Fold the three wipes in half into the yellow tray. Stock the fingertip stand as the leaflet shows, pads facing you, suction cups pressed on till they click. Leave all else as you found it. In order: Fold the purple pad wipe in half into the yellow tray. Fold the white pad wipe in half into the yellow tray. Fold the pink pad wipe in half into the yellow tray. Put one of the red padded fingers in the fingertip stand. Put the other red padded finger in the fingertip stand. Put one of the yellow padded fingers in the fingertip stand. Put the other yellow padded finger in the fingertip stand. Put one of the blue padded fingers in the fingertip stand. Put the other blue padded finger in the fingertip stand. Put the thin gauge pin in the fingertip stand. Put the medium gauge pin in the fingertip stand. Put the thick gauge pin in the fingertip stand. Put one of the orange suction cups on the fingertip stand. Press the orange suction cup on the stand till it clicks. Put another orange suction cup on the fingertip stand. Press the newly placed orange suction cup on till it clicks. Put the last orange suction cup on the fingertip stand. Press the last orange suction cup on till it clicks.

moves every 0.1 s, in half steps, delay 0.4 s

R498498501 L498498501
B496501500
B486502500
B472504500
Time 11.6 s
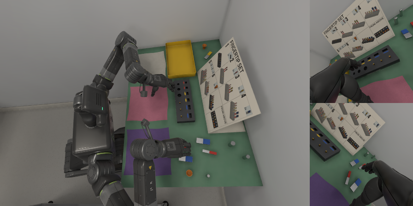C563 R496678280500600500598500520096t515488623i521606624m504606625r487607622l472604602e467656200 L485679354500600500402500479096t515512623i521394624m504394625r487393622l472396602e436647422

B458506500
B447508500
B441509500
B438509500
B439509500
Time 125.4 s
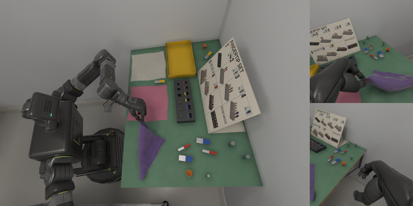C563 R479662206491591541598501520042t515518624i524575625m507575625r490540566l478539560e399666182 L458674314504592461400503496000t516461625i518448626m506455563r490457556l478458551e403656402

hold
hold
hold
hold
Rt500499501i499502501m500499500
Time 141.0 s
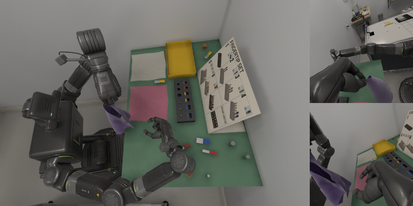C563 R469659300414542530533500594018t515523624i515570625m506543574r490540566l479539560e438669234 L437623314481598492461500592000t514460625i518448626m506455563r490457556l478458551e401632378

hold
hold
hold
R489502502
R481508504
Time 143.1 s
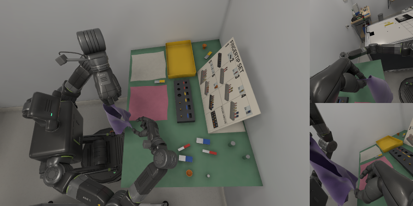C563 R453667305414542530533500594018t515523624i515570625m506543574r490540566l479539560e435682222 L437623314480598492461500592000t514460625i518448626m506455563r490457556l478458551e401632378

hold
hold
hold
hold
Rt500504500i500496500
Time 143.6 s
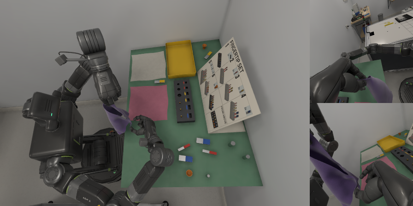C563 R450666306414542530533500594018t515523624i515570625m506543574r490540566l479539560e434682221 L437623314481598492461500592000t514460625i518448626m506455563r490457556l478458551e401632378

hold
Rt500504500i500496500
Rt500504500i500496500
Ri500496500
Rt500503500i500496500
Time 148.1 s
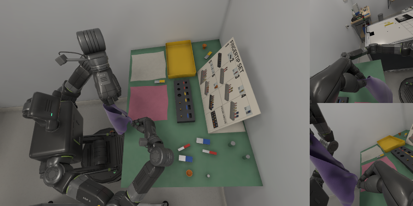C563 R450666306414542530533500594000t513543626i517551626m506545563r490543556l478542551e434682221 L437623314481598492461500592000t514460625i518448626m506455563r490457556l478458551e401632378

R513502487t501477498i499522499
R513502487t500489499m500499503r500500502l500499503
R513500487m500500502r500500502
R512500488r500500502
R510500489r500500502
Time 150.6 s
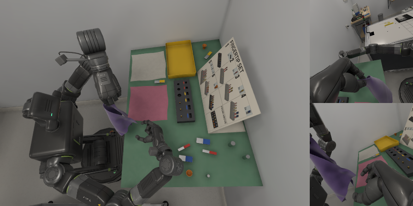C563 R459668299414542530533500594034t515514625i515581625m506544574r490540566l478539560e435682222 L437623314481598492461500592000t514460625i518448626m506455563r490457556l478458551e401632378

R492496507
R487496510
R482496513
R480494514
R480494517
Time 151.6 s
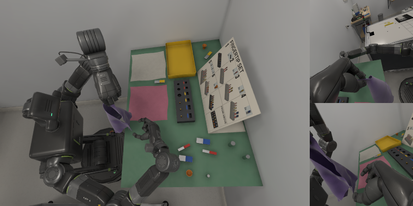C563 R455667302414542530533500594034t515514625i515581625m506544574r490540566l478539560e434683221 L437623314481598492461500592000t514460625i518448626m506455563r490457556l478458551e401632378

R487496510
R487496510
R491496508
R492496507
hold
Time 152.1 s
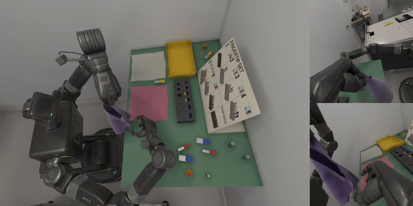C563 R452666305414542530533500594034t515514625i515581625m506544574r490540566l478539560e434682221 L437623314481598492461500592000t514460625i518448626m506455563r490457556l478458551e401632378

hold
hold
R503498498t500497499i500502500
R510500494t500491499i500508500
R518502491t500491500i500509500
R522502489i500506500
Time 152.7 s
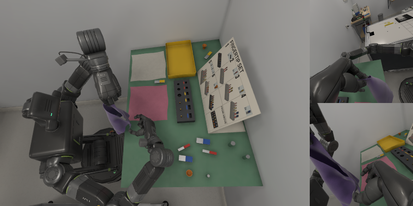C563 R450666306414542530533500594034t515514625i515581625m506544574r490540566l478539560e434682220 L437623314481598492461500592000t514460625i518448626m506455563r490457556l478458551e401632378

R520500486
R514498485
R510498485
R507498484
R505498485
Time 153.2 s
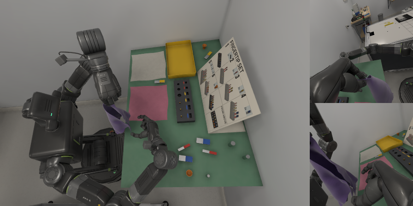C563 R454667304414542530533500594047t515504624i515589625m506544574r490540566l478539560e434682222 L437623314481598492461500592000t514460625i518448626m506455563r490457556l478458551e401632378

R503498486
R503498489
R500498493
R498498497
hold
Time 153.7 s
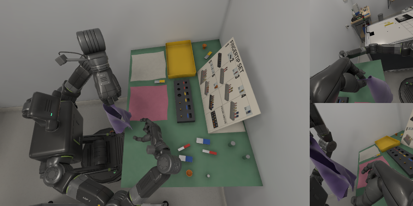C563 R457667300414542530533500594048t515504625i515590625m506544574r490540566l478539560e434682221 L437623314481598492461500592000t514460625i518448626m506455563r490457556l478458551e401632378

hold
R498496501
hold
hold
R497498502
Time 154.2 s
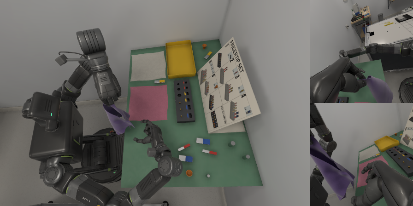C563 R458667298414542530533500594048t515504625i515590625m506544574r490540566l478539560e434682221 L437623314481598492461500592000t514460625i518448626m506455563r490457556l478458551e401632378

hold
hold
hold
hold
R493496504
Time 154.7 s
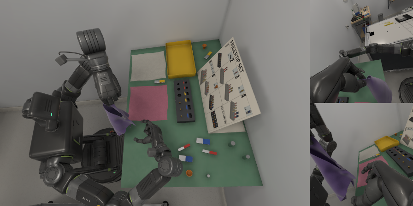C563 R458667298414542530533500594048t515504625i515590625m506544574r490540566l478539560e434682221 L437623314481598492461500592000t514460625i518448626m506455563r490457556l478458551e401632378

R489494504
R487494505
R485494506
R485494506
R485492506
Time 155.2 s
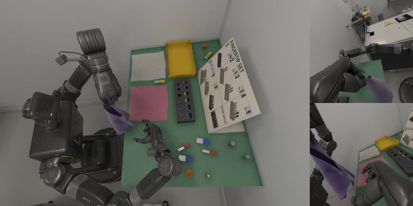C563 R457667298414542530533500594048t515504625i515590625m506544574r490540566l478539560e434682221 L437623314481598492461500592000t514460625i518448626m506455563r490457556l478458551e401632378

R488492507
R488494507
R490494506
R490496503
R490496503
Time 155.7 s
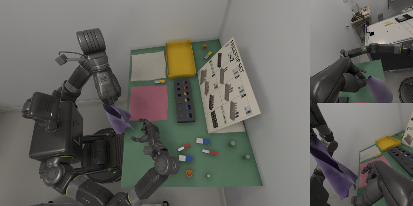C563 R455666299414542530533500594048t515504625i515590625m506544574r490540566l478539560e434682220 L437623314481598492461500592000t514460625i518448626m506455563r490457556l478458551e401632378

R493496504
R495496503
hold
hold
hold
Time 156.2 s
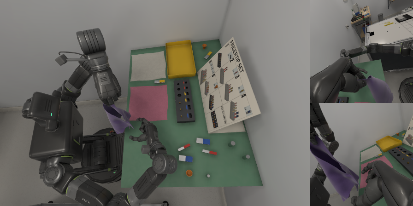C563 R453665300414542530533500594048t515504625i515590625m506544574r490540566l478539560e433682219 L437623314481598492461500592000t514460625i518448626m506455563r490457556l478458551e401632378

hold
hold
hold
hold
hold
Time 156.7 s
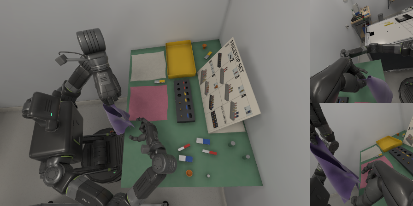C563 R453665300414542530533500594048t515504625i515590625m506544574r490540566l478539560e433682219 L437623314481598492461500592000t514460625i518448626m506455563r490457556l478458551e401632378

hold
hold
hold
hold
hold
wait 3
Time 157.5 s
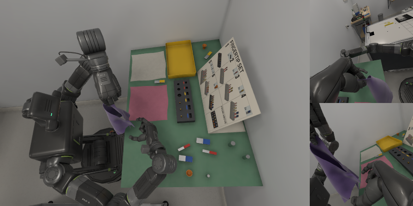C563 R453665300414542530533500594048t515504625i515590625m506544574r490540566l478539560e433682219 L437623314481598492461500592000t514460625i518448626m506455563r490457556l478458551e401632378

hold
hold
hold
hold
hold
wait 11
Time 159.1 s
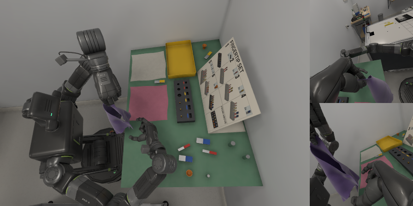C563 R453665300414542530533500594048t515504625i515590625m506544574r490540566l478539560e433682219 L437623314481598492461500592000t514460625i518448626m506455563r490457556l478458551e401632378

hold
hold
hold
hold
hold
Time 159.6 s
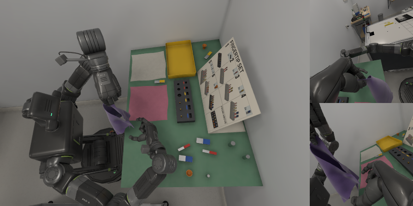C563 R453665300414542530533500594048t515504625i515590625m506544574r490540566l478539560e433682219 L437623314481598492461500592000t514460625i518448626m506455563r490457556l478458551e401632378

hold
hold
hold
hold
hold
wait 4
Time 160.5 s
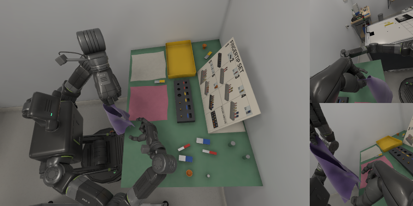C563 R453665300414542530533500594048t515504625i515590625m506544574r490540566l478539560e433682219 L437623314481598492461500592000t514460625i518448626m506455563r490457556l478458551e401632378

hold
hold
hold
hold
hold
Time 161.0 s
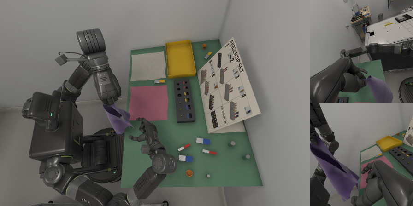C563 R453665300414542530533500594048t515504625i515590625m506544574r490540566l478539560e433682219 L437623314481598492461500592000t514460625i518448626m506455563r490457556l478458551e401632378

hold
hold
hold
hold
hold
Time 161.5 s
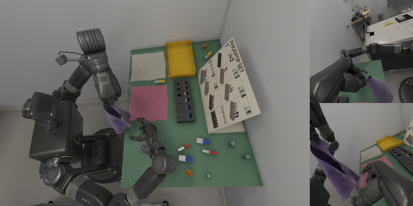C563 R453665300414542530533500594048t515504625i515590625m506544574r490540566l478539560e433682219 L437623314481598492461500592000t514460625i518448626m506455563r490457556l478458551e401632378

hold
hold
hold
hold
hold
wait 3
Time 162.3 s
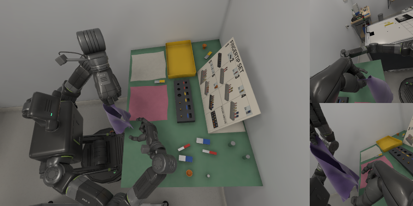C563 R453665300414542530533500594048t515504625i515590625m506544574r490540566l478539560e433682219 L437623314481598492461500592000t514460625i518448626m506455563r490457556l478458551e401632378

hold
hold
hold
hold
hold
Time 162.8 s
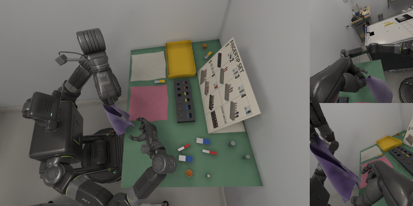C563 R453665300414542530533500594048t515504625i515590625m506544574r490540566l478539560e433682219 L437623314481598492461500592000t514460625i518448626m506455563r490457556l478458551e401632378

hold
hold
hold
hold
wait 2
R494498506
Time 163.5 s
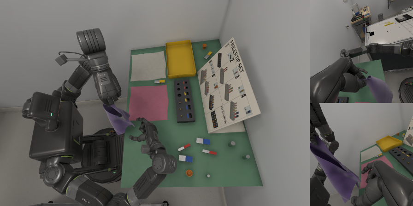C563 R453665300414542530533500594048t515504625i515590625m506544574r490540566l478539560e433682219 L437623314481598492461500592000t514460625i518448626m506455563r490457556l478458551e401632378

R491498508
R489498509e499496498
R487498510
R487496510
R487496510
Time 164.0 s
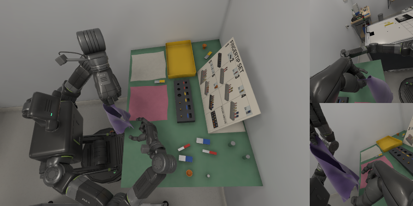C563 R452665301414542530533500594048t515504625i515590625m506544574r490540566l478539560e433682219 L437623314481598492461500592000t514460625i518448626m506455563r490457556l478458551e401632378

R491498508
R491498508
R492498507
R492498507
R491498505
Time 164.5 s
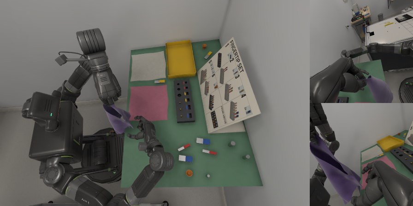C563 R450665303414542530533500594048t515504625i515590625m506544574r490540566l478539560e433682219 L437623314481598492461500592000t514460625i518448626m506455563r490457556l478458551e401632378

R493498504
hold
hold
hold
Rt500504500i500494500
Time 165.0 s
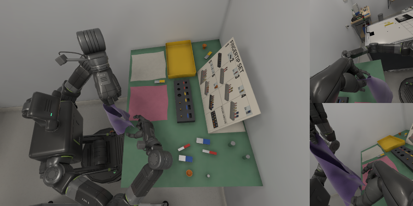C563 R449665304414542530533500594048t515504625i515590625m506544574r490540566l478539560e433682219 L437623314481598492461500592000t514460625i518448626m506455563r490457556l478458551e401632378

hold
Rt500504500i500494500
Rt500504500i500494500
Ri500494500
Rt500503500i500495500
Rt500504500i500495500
Ri500495500
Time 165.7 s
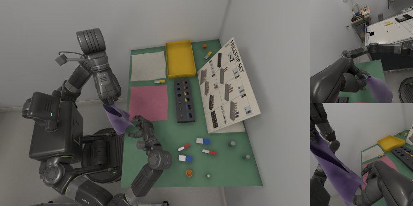C563 R449665304414542530533500594040t515508625i515583625m506544574r490540566l478539560e433682218 L437623314481598492461500592000t514460625i518448626m506455563r490457556l478458551e401632378

Rt500504500i500496500
Rt500504500i500496500
Rt500505500i500496500
Rt500505500i500496500
Rt500505500i500496500
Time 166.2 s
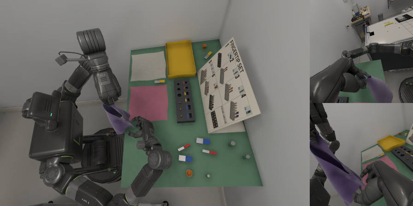C563 R449665304414542530533500594030t515513625i515574625m506544574r490540566l478539560e433682218 L437623314481598492461500592000t514460625i518448626m506455563r490457556l478458551e401632378

Rt500505500i500496500
Rt500505500i500496500
Rt500505500i500496500
Rt500505500i500496500
Rt500505500i500496500
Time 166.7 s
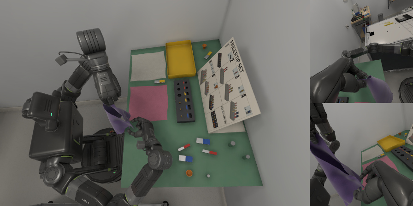C563 R449665304414542530533500594020t515521625i515568625m506544574r490540566l478539560e433682218 L437623314481598492461500592000t514460625i518448626m506455563r490457556l478458551e401632378

Rt500505500i500496500
Rt499505500i500495500
Rt499505500i500495500
Rt500505500i501495500
Rt500505500i500495500
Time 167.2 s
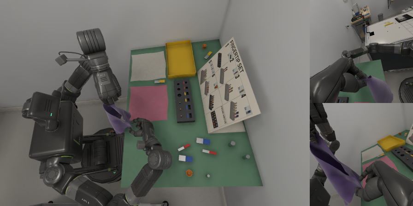C563 R449665304414542530533500594010t515528625i516562625m506544574r490540566l478539560e433682218 L437623314481598492461500592000t514460625i518448626m506455563r490457556l478458551e401632378

Rt500506500i500495500
Rt500506500i501495500
Rt500506500i501494499
Rt500507499i501494498
Rt500508499i501494498
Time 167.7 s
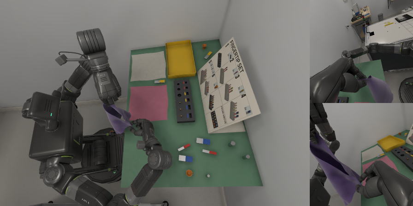C563 R449665304414542530533500594000t515536625i516555626m506544574r490540566l478539560e433682218 L437623314481598492461500592000t514460625i518448626m506455563r490457556l478458551e401632378

Rt501507498m500500499
Rt502511496i502489496m500500497r500500498l501501498
Rt502516494i502484494r500500497
Rt502516494i502484494m500500497r500500497l501500497
Rm500500497r500500497l501500498
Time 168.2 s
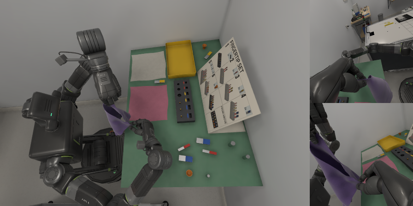C563 R449665304414542530533500594000t514539626i517553626m506544574r490540566l478539560e433682218 L437623314481598492461500592000t514460625i518448626m506455563r490457556l478458551e401632378

Rm500500497r500500497l500500498
Rm500500497r500500497l500500498
Rm500500497r500500497l500500498
Rm500500497r500501497l500501498
Rm500500497l500501498
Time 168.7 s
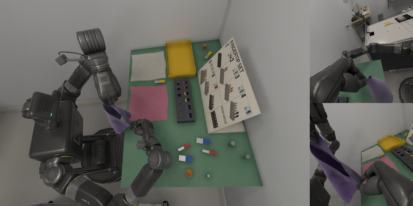C563 R449665304414542530533500594000t514539625i516551626m506544570r490540562l479539556e433682218 L437623314481598492461500592000t514460625i518448626m506455563r490457556l478458551e401632378

Rm500500497r500501498l500501498
Rm500501498l500501498
Rm500501498r499501499
Rr499501499l500501499
Rr500501499
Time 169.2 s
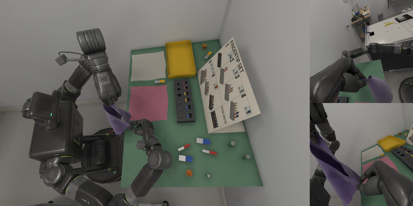C563 R449665304414542530533500594000t514539625i517551626m506544565r490541558l479541553e433682218 L437623314481598492461500592000t514460625i518448626m506455563r490457556l478458551e401632378

Rr500502499
hold
hold
hold
hold
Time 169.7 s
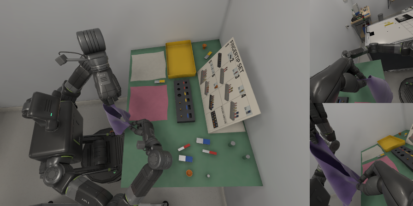C563 R449665304414542530533500594000t514539625i517551626m506545562r490542556l478542551e433682218 L437623314481598492461500592000t514460625i518448626m506455563r490457556l478458551e401632378

hold
hold
hold
hold
hold
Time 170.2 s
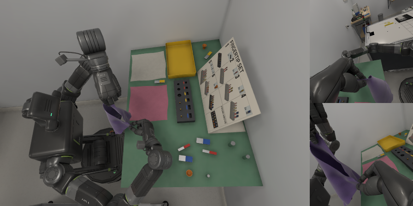C563 R449665304414542530533500594000t514539625i517551626m506545562r490543556l478542551e433682218 L437623314481598492461500592000t514460625i518448626m506455563r490457556l478458551e401632378

hold
hold
hold
hold
hold
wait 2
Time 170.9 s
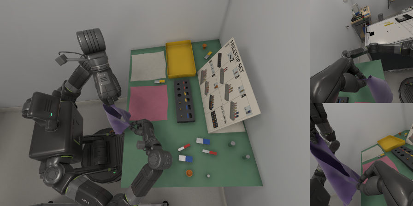C563 R449665304414542530533500594000t514539625i517551626m506545562r490543556l478542551e433682218 L437623314481598492461500592000t514460625i518448626m506455563r490457556l478458551e401632378

hold
hold
hold
hold
hold
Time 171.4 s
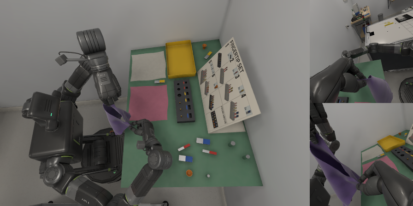C563 R449665304414542530533500594000t514539625i517551626m506545562r490543556l478542551e433682218 L437623314481598492461500592000t514460625i518448626m506455563r490457556l478458551e401632378

hold
hold
hold
hold
hold
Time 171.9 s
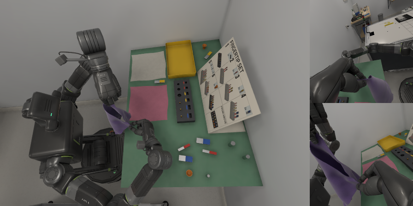C563 R449665304414542530533500594000t514539625i517551626m506545562r490543556l478542551e433682218 L437623314481598492461500592000t514460625i518448626m506455563r490457556l478458551e401632378

R496494500498506497500 L498498508499498498500
R496488498494512494500 L499500514500494496500
R495484496492516491500 L501500521499492494500
R495482496491518489500 L503502524499490494500
R495482496490522487500 L502502527499488494500
R495482496489524486500 L503502528500488493500
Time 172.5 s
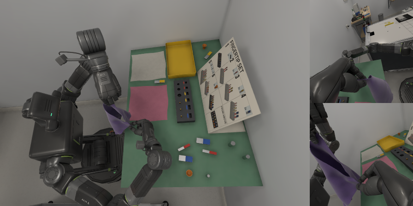C563 R449665304415543531535500594000t514539625i517551626m506545562r490543556l478542551e433682218 L437623315481598492460500592000t514460625i518448626m506455563r490457556l478458551e401632378

R494480494489526486500 L504502530500488493500
R493480492489524486500 L502502531500486493500
R494480494489526486500 L502502531500486493500
R494480494487526487500 L502500531499486491500
R494480494487526487500e478464476 L504502530498488492500
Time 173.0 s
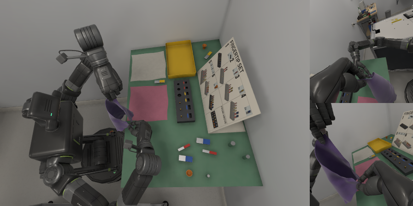C563 R449661303427554541550503586000t514539625i517551626m506545562r490543556l478542551e430678212 L438624320487599490452503588000t514460625i518448626m506455563r490457556l478458551e400634385

R494480494489524486500e480466479 L504502530499488494500
R493480497488524484500 L504502530500488493500
R495480499488524484500 L503502533500486493500
R495480499489526486500 L503502533499486491500e483504534
R494480501489524486500 L504502535499486491500
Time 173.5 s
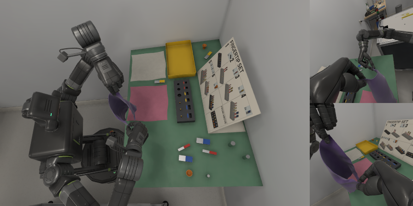C563 R449658301443566549568504573000t514539625i517551626m506545562r490543556l478542551e425671205 L440625327495599488443506582000t514460625i518448626m506455563r490457556l478458551e397635393

R493482504487526487500 L505502536499486491500
R493480509487524487500 L505504539499486491500
R494482513487526487500 L507506543499486491500
R496482516488524484500 L506504545500486493500
R494482522488524484500 L507504547500486493500
